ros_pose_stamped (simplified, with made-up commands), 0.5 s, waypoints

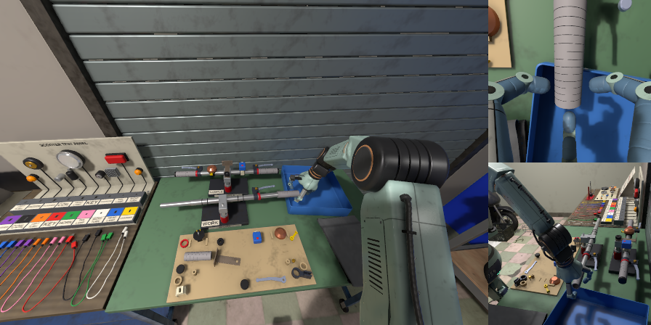R 569 -67 106, 9 29 -95, 92 -40 -4, 53, tips 0 -34 135, 30 17 136, -30 17 136. Base. Camera 58 207 740, 77 -2 -64, -3 -100 0
pose: {position: {x: 0.5690, y: -0.0668, z: 0.1058}, orientation: {x: -0.827, y: -0.539, z: -0.120, w: 0.100}}
gripper: {position: 0.0532}
thumb: {thumb_x: 0.0000, thumb_y: -0.0344, thumb_z: 0.1351}
index: {index_x: 0.0300, index_y: 0.0171, index_z: 0.1357}
middle: {middle_x: -0.0304, middle_y: 0.0170, middle_z: 0.1358}
base: {forward: 0.0000, left: 0.0000, turn_left: 0.000}

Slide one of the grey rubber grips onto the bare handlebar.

pose: {position: {x: 0.5681, y: -0.0626, z: 0.1016}, orientation: {x: -0.826, y: -0.538, z: -0.131, w: 0.108}}
gripper: {position: 0.0471}
thumb: {thumb_x: 0.0000, thumb_y: -0.0294, thumb_z: 0.1331}
index: {index_x: 0.0260, index_y: 0.0151, index_z: 0.1327}
middle: {middle_x: -0.0254, middle_y: 0.0150, middle_z: 0.1328}
base: {forward: 0.0000, left: 0.0001, turn_left: 0.000}
